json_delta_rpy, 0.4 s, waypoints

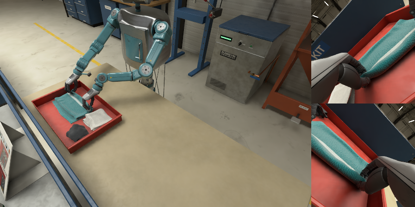R 638 -136 853, 18 -1 -98, 98 -5 18, 5, tips 15 39 123, 21 58 124, 5 59 124. L 648 95 852, 18 -1 -98, -98 4 -18, 5, tips 17 -38 124, 21 -58 125, 5 -58 125. Base. Camera 1008 1008 1675, -56 -49 -67, -66 75 1

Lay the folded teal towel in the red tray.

{"right": {"position": {"x": -2.8, "y": 1.3, "z": -1.2}, "rotation": {"roll": 0.0, "pitch": 0.3, "yaw": 0.4}, "grip": 0.00, "thumb": {"thumb_x": 1.9, "thumb_y": 14.3, "thumb_z": -4.5}, "index": {"index_x": -0.8, "index_y": -9.9, "index_z": -2.9}, "middle": {"middle_x": 0.1, "middle_y": -4.9, "middle_z": -1.9}}, "left": {"position": {"x": -2.0, "y": 0.4, "z": -1.4}, "rotation": {"roll": 0.0, "pitch": 0.5, "yaw": 0.0}, "grip": 0.00, "thumb": {"thumb_x": 0.1, "thumb_y": -15.9, "thumb_z": -5.8}, "index": {"index_x": -0.7, "index_y": 10.9, "index_z": -4.3}, "middle": {"middle_x": -0.2, "middle_y": 4.4, "middle_z": -2.1}}, "base": {"forward": 0.1, "left": 0.2, "turn_left": 0.0}}
